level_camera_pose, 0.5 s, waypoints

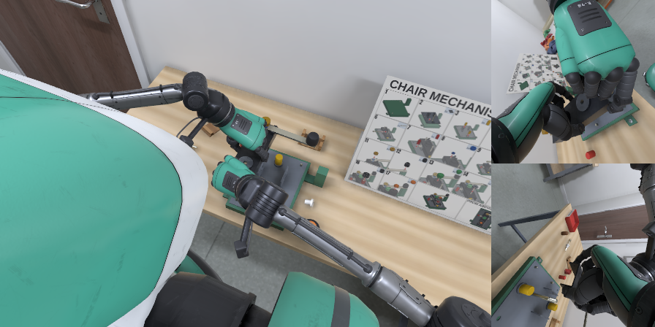R -22 693 399, 24 79 56, -91 -1 41, 32, tips 16 17 124, 14 83 125, 7 45 62, -10 43 56, -22 42 51. L 5 684 469, 9 97 22, -91 -1 41, 33, tips 15 -15 125, 17 -81 125, 7 -45 63, -10 -43 56, -22 -41 51. Base. Camera 1664, -1 84 54, 100 1 0
R494673350524579556409499541032t500500500i500500500m500500500r500500500l500500500 L501671367509597522409499541033t500500500i500500500m500500500r500500500l500500500 B500500500

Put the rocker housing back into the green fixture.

R505681346525579556409499541017t501541486i507456486r500499500l501499501 L512677362510597522409500541018t507458485i503543486m500501500r500501500l501501501
